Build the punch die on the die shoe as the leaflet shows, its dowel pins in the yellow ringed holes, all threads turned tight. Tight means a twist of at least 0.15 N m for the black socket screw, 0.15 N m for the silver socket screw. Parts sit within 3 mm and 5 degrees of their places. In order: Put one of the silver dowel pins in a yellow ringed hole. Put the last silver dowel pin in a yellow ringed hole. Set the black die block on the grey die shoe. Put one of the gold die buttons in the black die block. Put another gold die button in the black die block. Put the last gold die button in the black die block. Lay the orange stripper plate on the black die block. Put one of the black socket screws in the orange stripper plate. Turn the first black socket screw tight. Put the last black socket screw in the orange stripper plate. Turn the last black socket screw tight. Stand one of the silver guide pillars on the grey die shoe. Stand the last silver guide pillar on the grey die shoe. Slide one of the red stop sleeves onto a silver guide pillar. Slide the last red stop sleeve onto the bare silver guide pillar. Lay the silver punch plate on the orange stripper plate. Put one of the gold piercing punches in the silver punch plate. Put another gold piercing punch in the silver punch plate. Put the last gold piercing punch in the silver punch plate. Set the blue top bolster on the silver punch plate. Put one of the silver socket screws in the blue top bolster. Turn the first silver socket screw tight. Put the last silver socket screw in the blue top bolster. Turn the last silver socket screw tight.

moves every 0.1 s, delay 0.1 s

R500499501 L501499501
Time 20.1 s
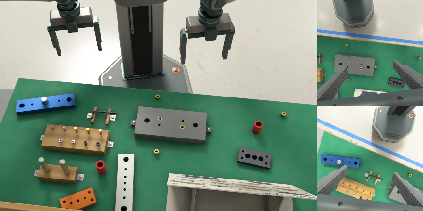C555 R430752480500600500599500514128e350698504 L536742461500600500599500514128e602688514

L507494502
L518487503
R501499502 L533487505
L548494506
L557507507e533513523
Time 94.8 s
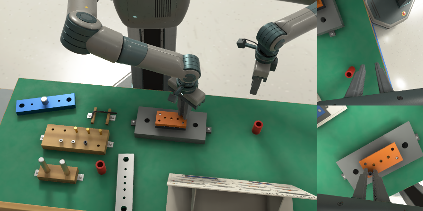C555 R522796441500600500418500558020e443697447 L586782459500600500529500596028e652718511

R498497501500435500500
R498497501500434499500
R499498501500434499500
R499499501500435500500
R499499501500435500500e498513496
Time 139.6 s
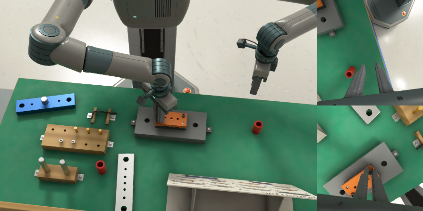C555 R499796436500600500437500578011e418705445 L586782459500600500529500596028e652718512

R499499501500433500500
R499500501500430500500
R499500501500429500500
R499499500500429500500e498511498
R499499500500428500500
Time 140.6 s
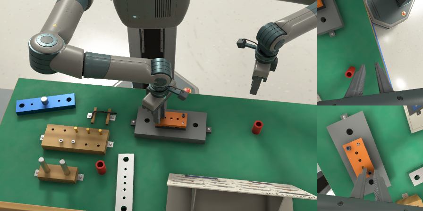C555 R499796436500600500457500410020e416713444 L586782459500600500529500596028e652718512

R499500501500429500500
R499499501500429500500
R499499501500428500500e499507499
R499499501500428500500
R499499501500428500500
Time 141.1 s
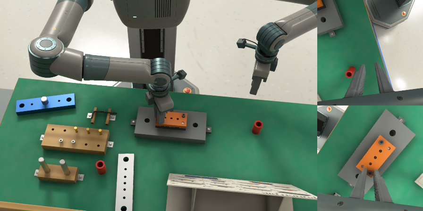C555 R499796436500600500565500424020e415716443 L586782459500600500529500596028e652718512

R499499501500429500500
R499499501500429500500
R499500501500429500500e501506499
R499500502500429500500
R499499501500429500500
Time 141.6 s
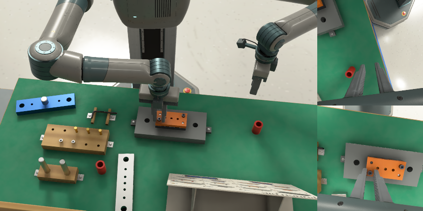C555 R499796436500600500598500517020e415719443 L586782459500600500529500596028e652718512

R499499501500428500500
R499499501500428500500
R499499501500432500500e503505499
R499499501500452500500
R499499501499478500481
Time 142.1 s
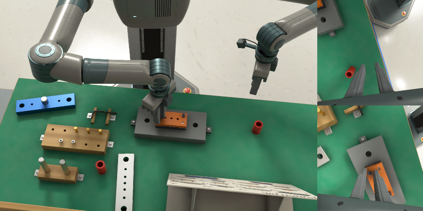C555 R499796436500600501546499589020e415721443 L586782459500600500529500596028e652717512

R499499501499515500500
R499499501500544500500
R499499501500563500500e503497500
R499499501500569500500
R499499501500571500500e501492501
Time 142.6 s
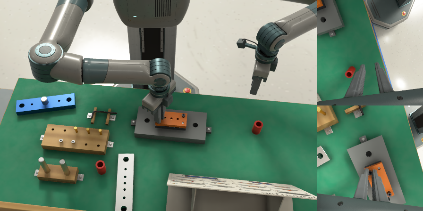C555 R499796436500600500576500566011e415720443 L586782459500600500529500596028e652717512

R499499501500571500500
R499499501500571500500
R499499501500571500500
R499499501500572500500
R499499501500572500500
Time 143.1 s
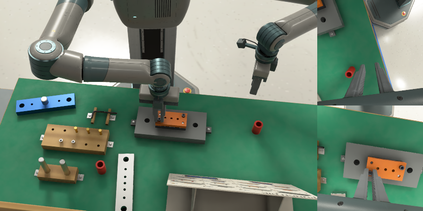C555 R499796436500600500595500468011e415718443 L586782459500600500529500596028e652718512

R499499501500572500500e504494500
R499499501500571500500
R499499501500571500500
R499499501500571500500e503491501
R499499501500571500500
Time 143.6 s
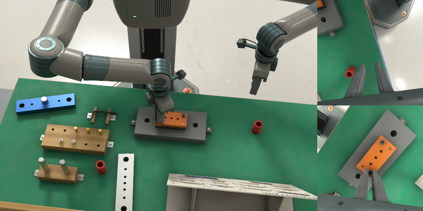C555 R499796436500600500509500400011e416715444 L586782459500600500529500596028e652718512

R499499501500572500500
R499499501500572500500
R499499501500572500500
R499499501500571500500
R499499501500571500500e504491501
